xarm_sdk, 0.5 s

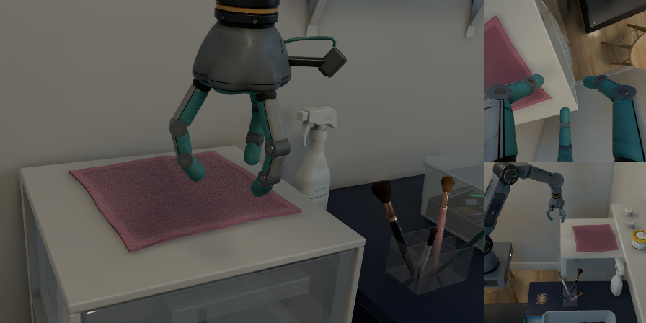R 474 282 1016, 3 -2 -100, -64 77 -4, 66, tips 0 -45 147, 34 19 147, -34 19 147. Camera 14 533 1225, 81 -46 -36, -46 -88 7
arm.set_servo_cartesian([473.9, 281.9, 1016.2, -178.0, 0.7, -140.5])
arm.set_gripper_position(397)
arm.move_thumb(0.0, -45.0, 146.5)
arm.move_index(34.2, 19.4, 146.7)
arm.move_middle(-34.2, 19.4, 146.7)

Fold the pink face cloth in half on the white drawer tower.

arm.set_servo_cartesian([529.2, 259.3, 986.4, -176.3, 0.9, -119.6])
arm.set_gripper_position(309)
arm.move_thumb(0.0, -36.4, 146.0)
arm.move_index(30.8, 17.6, 146.2)
arm.move_middle(-30.8, 17.6, 146.2)
